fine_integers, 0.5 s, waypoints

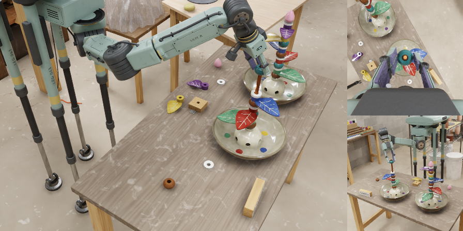R 864 113 346, 25 43 -87, 87 -50 0, 41. Base. Camera 1155 -851 998, -40 63 -67, 84 55 0
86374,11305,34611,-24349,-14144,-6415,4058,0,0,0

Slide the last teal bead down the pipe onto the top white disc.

86464,11287,27123,-24333,-14143,-6410,3540,-12,-3,-1
